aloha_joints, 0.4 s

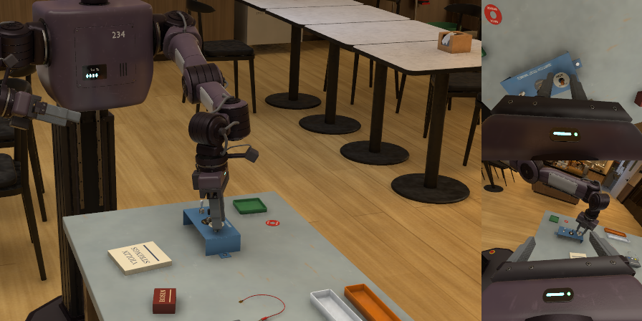R joints 79 81 -71 105 -43 53 -140, 489 -209 1097, 13 93 -34, 94 0 34, 110. L joints 72 -9 -9 20 -59 -90 -54, 681 62 887, 7 9 -99, 82 -58 0, 33. Torso joints 678. Camera 2121 -649 1606, -83 44 -34, 46 89 2
[1.263, -0.164, -0.163, 0.354, -1.028, -1.569, -0.947, 0.30, 1.377, 1.421, -1.238, 1.837, -0.747, 0.933, -2.444, 1.00, 0.678]

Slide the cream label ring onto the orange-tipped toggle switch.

[1.254, -0.161, -0.182, 0.353, -1.009, -1.549, -0.961, 0.25, 1.378, 1.419, -1.238, 1.835, -0.748, 0.933, -2.445, 1.00, 0.678]
